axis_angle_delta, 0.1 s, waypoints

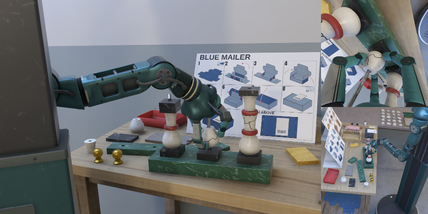R 151 -459 102, 34 -29 -89, 23 95 -22, 46, tips 0 -30 152, 27 16 152, -28 16 152. Base. Camera -714 -151 428, 95 -20 -25, -22 -97 -6

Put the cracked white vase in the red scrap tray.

position: 0.1 0.1 5.9; rotation: 0.62 0.11 0.77 0.2; gripper: 3.2; thumb: 0.0 2.6 -1.2; index: -3.2 -1.8 -1.8; middle: 3.4 -2.0 -2.0
base: 0.0 0.0 0.0
